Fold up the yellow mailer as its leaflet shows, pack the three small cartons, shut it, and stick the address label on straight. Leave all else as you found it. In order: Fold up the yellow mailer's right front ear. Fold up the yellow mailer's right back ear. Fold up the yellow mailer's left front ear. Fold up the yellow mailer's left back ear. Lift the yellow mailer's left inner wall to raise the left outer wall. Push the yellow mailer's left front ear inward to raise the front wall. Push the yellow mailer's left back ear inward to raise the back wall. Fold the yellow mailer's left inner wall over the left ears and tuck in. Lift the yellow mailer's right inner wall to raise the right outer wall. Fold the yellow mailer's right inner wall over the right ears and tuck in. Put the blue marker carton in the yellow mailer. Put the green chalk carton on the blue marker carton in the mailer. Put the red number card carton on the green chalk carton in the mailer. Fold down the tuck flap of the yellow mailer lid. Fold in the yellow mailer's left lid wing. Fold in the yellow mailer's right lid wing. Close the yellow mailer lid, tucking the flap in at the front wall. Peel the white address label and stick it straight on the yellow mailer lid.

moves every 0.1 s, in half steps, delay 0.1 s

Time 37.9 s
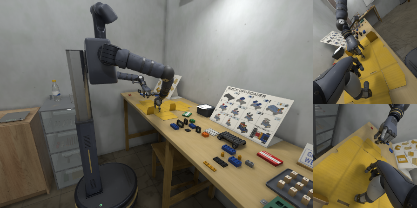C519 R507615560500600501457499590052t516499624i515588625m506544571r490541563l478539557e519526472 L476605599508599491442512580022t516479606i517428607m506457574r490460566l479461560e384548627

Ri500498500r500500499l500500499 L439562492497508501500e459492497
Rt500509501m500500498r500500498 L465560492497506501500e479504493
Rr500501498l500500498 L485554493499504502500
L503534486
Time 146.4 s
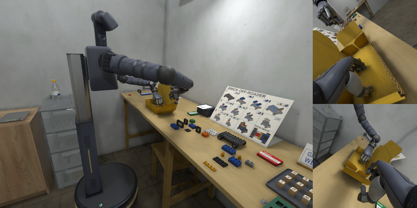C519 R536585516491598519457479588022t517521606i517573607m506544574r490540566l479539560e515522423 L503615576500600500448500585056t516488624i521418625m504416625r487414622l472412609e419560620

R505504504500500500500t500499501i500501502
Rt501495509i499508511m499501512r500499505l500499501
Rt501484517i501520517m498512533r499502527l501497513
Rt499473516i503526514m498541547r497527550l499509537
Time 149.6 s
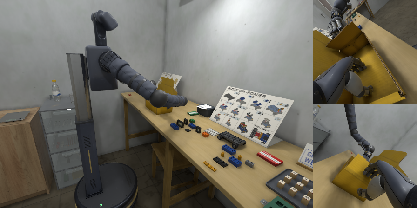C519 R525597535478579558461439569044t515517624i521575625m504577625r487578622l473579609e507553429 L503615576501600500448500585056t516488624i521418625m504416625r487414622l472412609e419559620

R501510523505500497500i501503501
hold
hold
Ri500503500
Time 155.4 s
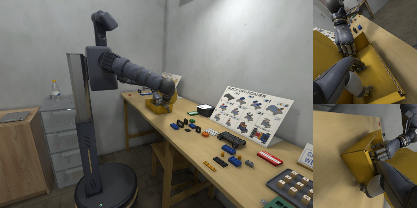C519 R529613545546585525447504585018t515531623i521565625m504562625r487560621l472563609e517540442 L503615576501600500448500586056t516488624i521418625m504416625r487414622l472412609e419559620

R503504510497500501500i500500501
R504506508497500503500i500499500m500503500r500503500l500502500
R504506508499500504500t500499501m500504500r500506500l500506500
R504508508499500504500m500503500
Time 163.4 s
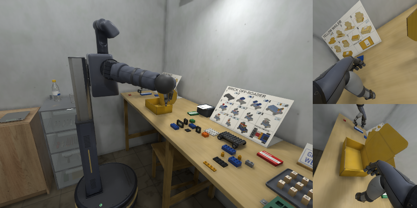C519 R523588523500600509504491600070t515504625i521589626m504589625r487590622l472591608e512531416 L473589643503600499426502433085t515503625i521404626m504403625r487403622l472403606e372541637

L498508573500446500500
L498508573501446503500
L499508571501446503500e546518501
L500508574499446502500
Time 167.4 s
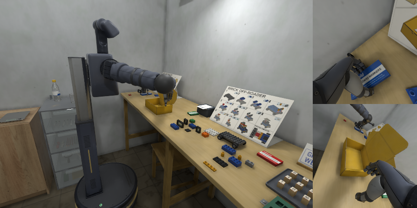C519 R522587522500600509504491600070t515504625i521589626m504589625r487590622l472591608e512531416 L471616696499600500550501413057t515494625i521421626m504424625r487425622l472427609e417556629

L501504498498498499500i500505500l500505500
Li500506500l500505500
L501502498498500499500l501505500
L501492498i500506500l501505500
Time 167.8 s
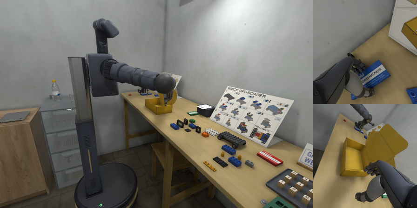C519 R522587522500600509504491600070t515504625i521589626m504589625r487590622l472591608e512531416 L471616696500600500551501414058t515496625i521423626m504423625r487424622l472434609e417556629

L500478500t500497500i500502499m500501500r500501500l500492500
L499456502t500490500i500503499m500502500
L500438500t501484499i500505498m500504499r500502500
L501428498t501485499i500508499r500502499
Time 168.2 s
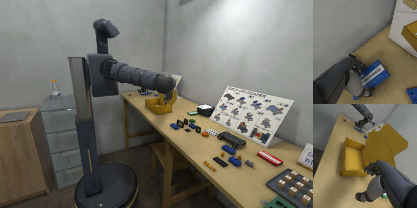C519 R522588522500600509504491600070t515504625i521589626m504589625r487590622l472591608e512531416 L471611696500600500551500414056t515495625i521425625m504424625r487425622l472430609e416555630

L500424500t501485499i500511499m500505499r500503499l500501500
L500422500t500485499m500506499l500503500
L500428500i499511498
L498456499
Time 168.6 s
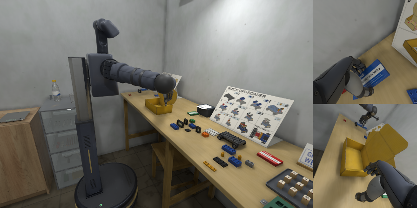C519 R522587522500600509504491600070t515504625i521589626m504589625r487590622l472591608e512531416 L471595696500600500551500414053t515493624i521425626m504425625r487426621l472429609e414549633

L498484499
L500498500
hold
L503500492500502500500
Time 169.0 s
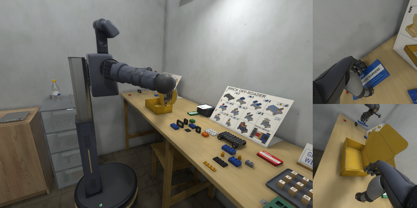C519 R522587522500600509504491600070t515504625i521589626m504589625r487590622l472591608e512531416 L471589696500600500551500414052t515493624i521426625m504426625r487426621l472430609e414548634

L510498451500516500500e464506507
L515496406500532500500
L516496377500542500500
L520494365500546500500
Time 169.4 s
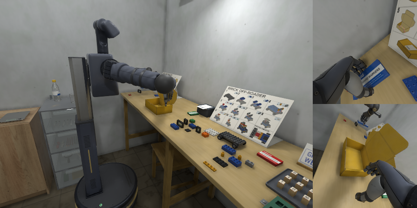C519 R522588522500600509504491600070t515504625i521589626m504589625r487590622l472591608e512531416 L473589687500600500540500408052t515493624i521426625m504426625r487426621l472430609e407549635

L523496362498546499500
L523496362497546501500
L523496362497548501500e490508499
L523496362498548499500e501508496
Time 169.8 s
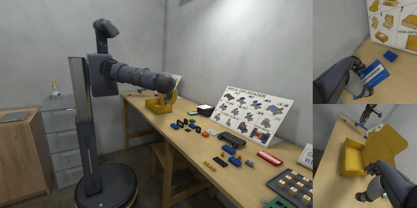C519 R522587522500600509504491600070t515504625i521589626m504589625r487590622l472591608e512531416 L477588658500600500507500400052t515493624i521426625m504426625r487426621l472430609e399553635

L523494364498548499500e511512493
L523494362500548500500e525516489
L523494362500548500500e534518486
L523494364497546501500e544520483
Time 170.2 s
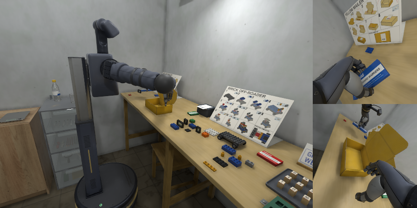C519 R522587522500600509504491600070t515504625i521589626m504589625r487590622l472591608e512531416 L482587629500600501472501404052t515493624i521426625m504426625r487426621l472430609e401556633

L523494364497546501500e554520478
L525496365498546499500e560520474
L538500374498546499500
L557504386500546500500
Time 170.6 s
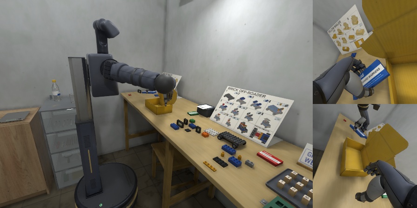C519 R522588522500600509504491600070t515504625i521589626m504589625r487590622l472591608e512531416 L487586599500600500441500419052t515493624i521426625m504426625r487426621l472430609e412560629

L570508393500544500500
L575510397498544499500e576502456
L566522412498536499500t499484499
L550542434498524499500
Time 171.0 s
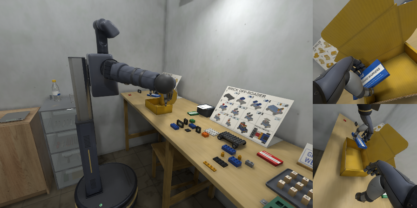C519 R522588522500600509504491600070t515504625i521589626m504589625r487590622l472591608e512531416 L501588575499600500418500443052t515493624i521426625m504426625r487426621l472430609e429563619

L533564458498512499500
L521580475
L512582489
L506576494501500498500
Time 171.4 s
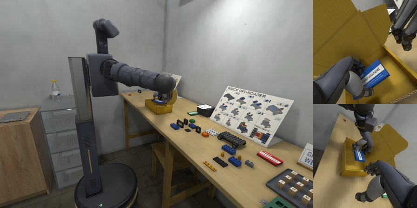C519 R522587522500600509504491600070t515504625i521589626m504589625r487590622l472591608e512531416 L509600565499600500412499453052t514493624i521426625m504426625r487426621l472430609e434568612

L503562499e487518494
L498548499
L499528502
hold
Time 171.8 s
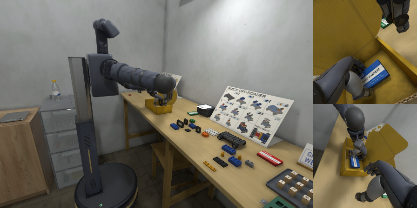C519 R522587522500600509504491600070t515504625i521589626m504589625r487590622l472591608e512531416 L510614564500600500412500453052t514493624i521426625m504426625r487426621l472430609e431572610

hold
hold
R529496457500494494500t500494500i500507500m500507500r500507500l500506498 Lt500489500i500506499m500502500r500501500
R557490418499488485500t500493500 Lt500497500i500501500m500501500r500501500
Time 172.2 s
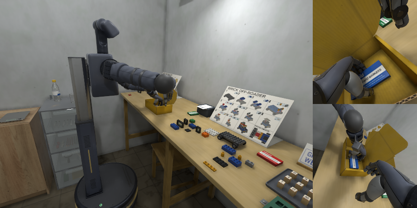C519 R522587522500600509504491600070t515504625i521589626m504589625r487590622l472591608e512531416 L510615564500600500412500453052t514494624i520426625m504426625r487426621l472430609e431573610

R571490408499486483500e460484442 Lt500501500i500499500m500499500r500499500l500499500
R568494430499486483500e475484466 L498498499t500502500i500497500m500497500r500497500l500497500
R565504482499486485500e504498506 L499472502t500503500i500496500m500496500r500496500l500496500
R563512532498488487500 L501440504t500504500i500493500m500493500r500493500l500492500
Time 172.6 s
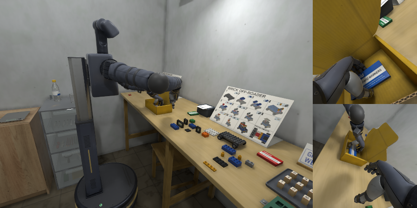C519 R536586505511599509493491599084t515497625i521596626m503596625r487597622l473595607e505528406 L510615563500600500412500453057t514496624i521425625m504425625r487425621l472429609e431573610

R559518556498490489500 L495422509500502500500t501505500i500487500m500488500r500487500l500482500
R559518556498490487500 L482420515499506502500t501501500m500489500l501485500
R558518553498490487500 L457422528499512502500t501497500e478462547
R558516553500490487500 L431426542500520500500t500496500r500497500l501497499
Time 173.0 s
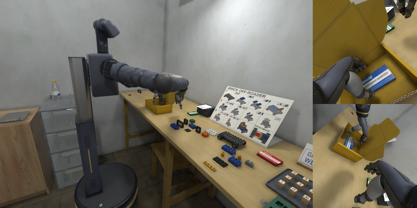C519 R549589514519598509484494598084t515497625i521596626m503596625r487597622l473596607e512532416 L508600566500600500411500454073t515501624i521412625m504413625r487413621l472412609e432568613

R557516555500490487500 L406440553500524500500t500497500l500498499
R557516555498490487500e525514570 L388454557500528500500
R558516553498490487500e524510573 L381460557499532502500t500499500
R560516554500490487500e517512573 L387462553499530502500
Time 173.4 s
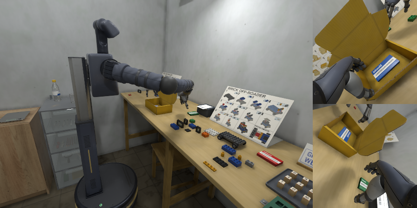C519 R563593526526596510476496597084t515497625i521596626m503596625r487597622l473596607e518535431 L490587576500600500405501470071t515497624i521411625m504411625r487410621l473411609e415559628

R560518552500490487500 L428476531499518502500
R555516548500490487500
R537512529 L500502500
hold
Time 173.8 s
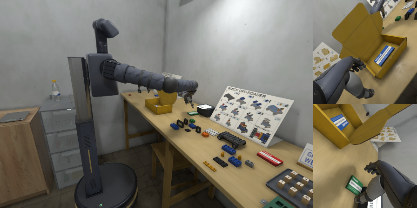C519 R575596537534593512468499595084t515497625i521596626m503596625r487597622l473596607e522539448 L474582583500600500401500484071t515496624i521411625m504411625r487410621l473412610e395550636

R503500499501500498500 L500500500500500500500
hold
hold
hold
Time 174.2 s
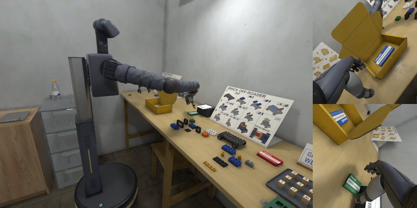C519 R577597538535593513467499595084t515497625i521596626m503596625r487597622l473596607e522540450 L475582583500600500401500484071t515496624i521411625m504411625r487410621l473412610e395550636

hold
R507526504t500504500i500497500m501495500r500496500l500495502
R515552507
R518566510500498500500t500504500i500497500m500495500r500496500l500495502
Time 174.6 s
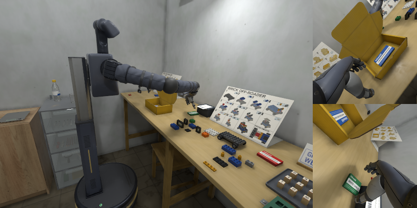C519 R578599539535593513467499595082t515498625i521595626m504595625r487596622l473594607e522541451 L475582583500600500401500484071t515496624i521411625m504411625r487410621l473412610e395550636

R520566511t500504500i500497500m500495500r500496500l500495501
R516564508t500504500m500495500r500496500l500496500
R513556504t500504500i500497500m500495500r500495500l500496500
R506532502t500504500i500497500m500495500r500495500l500496500
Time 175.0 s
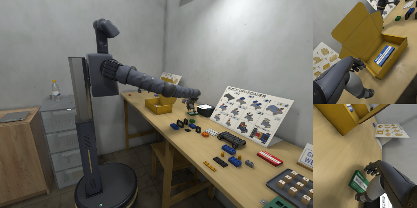C519 R582613541535593513467499594071t515503625i521591626m504588625r487590622l473586609e520549461 L475582583500600500401500484071t515496624i521411625m504411625r487410621l473412610e395550636

R501514498t500504500i501497500m500495500r500495500l500495500
R501514498t500504500i501496500m500495500r500495500
Rm500495500r500495500l500496500
Rt501504500i501495500m500495500r500495500l500496500
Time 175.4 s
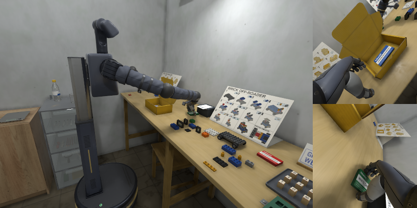C519 R582615541535593514467498594065t514506624i520590625m504582625r487584622l473581609e519551464 L474582583500600500401500484071t515496624i521411625m504411625r487410621l473412610e395550636

Rt501505500m500495500r500495500l500495500
Ri502494500m500495500r500495500l500496500
Rt501505500m500495500r500495500l500496500
Rt501500500m500500499r500495500l500495500
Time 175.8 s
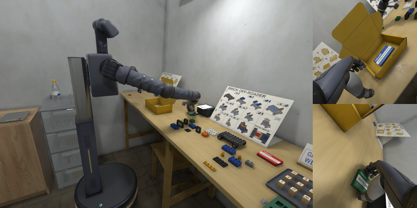C519 R582615542535592514467498594060t514508624i520590625m504577626r487578622l473576609e519551464 L474582583500600500401500484071t515496624i521411625m504411625r487410621l473412610e395550636

Ri501493500r500495500
Ri501498501r500494500l500495500
R502512494t501507500i501496501m500497500r500502500l500506500
R498502493t502513500i501493501m500495500r500504500
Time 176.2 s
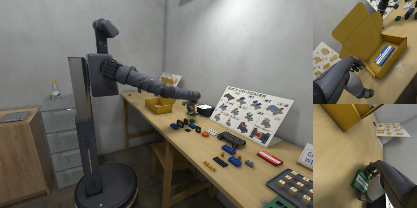C519 R582615542535592514467498594061t514507624i520589625m504577625r487571622l473570609e519551464 L474582583500600500401500484071t515496624i521411625m504411625r487410621l473412610e395550636

R490494492t502516499i501490500m500494499e506486475
R473486487i501490500m500493498e510480451
R458476481t499514499i501493500m500488498r500498500l500498500
R449466481i500494499m501486497r500496500l500496500
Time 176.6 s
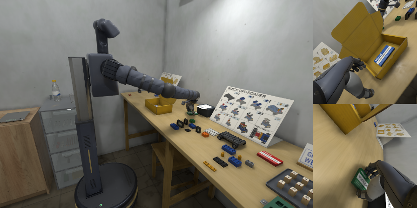C519 R580614540535593513467499594052t516513624i520581625m504578626r487575622l473577609e520549459 L475582583500600500401500484071t515496624i521411625m504411625r487410621l473412610e395550636

R453454482t498514498
R460440487500498500500i500496500
R468428489
R475416492e503454465
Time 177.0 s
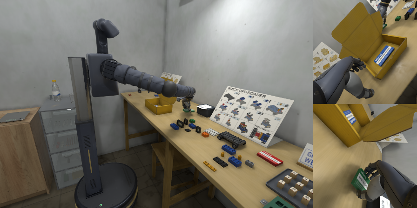C519 R570605536536593513466500594051t515511624i521578625m504577626r487571622l473573609e520543445 L475582583500600500401500484071t515496624i521411625m504411625r487410621l473412610e395550636

R484416492e504454476
R491444497e504468489
Re501488496
hold
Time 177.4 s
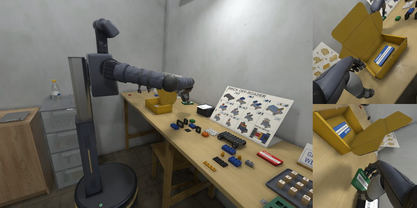C519 R566589535536593513466499594051t515511624i521578625m504577626r487571622l473573609e521534439 L475582583500600500401500484071t515496624i521411625m504411625r487410621l473412610e395550636

hold
hold
R500500500e499500502 L498502499e496494501
Rt498516498i500498499e499494502 Le492488499
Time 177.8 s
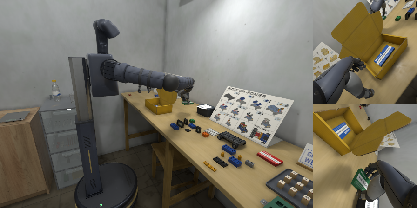C519 R566589535535593513466499594051t515511624i521578625m504577626r487571622l473573609e521534439 L475582583500600500401500484071t515496624i521411625m504411625r487410621l473412610e395550636

Re499488504 Le491484497
Re499484504 Le491482497
Re499482504 Le491480497
Re499484504 L500498500e491480497
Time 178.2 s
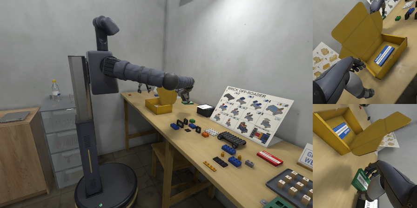C519 R566589535535593513466499594051t514511624i521579625m504577626r487571622l473573609e521532440 L475582583500600500401500484071t515496624i521411625m504411625r487410621l473412610e394547636

R500498500e499488502 Le492484497
Re499492502
hold
hold
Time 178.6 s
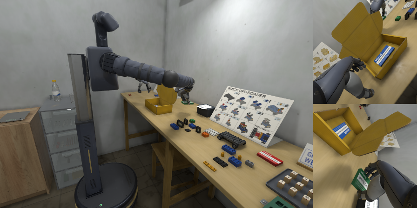C519 R566589535535593513466499594051t514511624i521579625m504577626r487571622l473573609e521529441 L475582583500600500401500484071t515496624i521411625m504411625r487410621l473412610e392544635

hold
hold
R464492463498520499500
R428488425498538499500
R409486408502546501500e459482383
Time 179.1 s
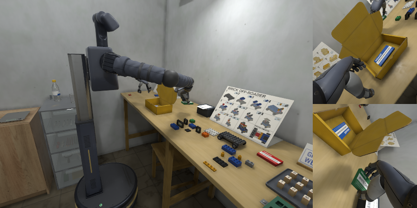C519 R564589533536593510471501596051t514511624i521579625m504577626r487571622l473573609e520527437 L475582583500600500401500484071t515496624i521411625m504411625r487410621l473412610e392544635

R406486409501546503500e450500392
R408486410501548503500
R413486420500548500500
R422492474499548502500
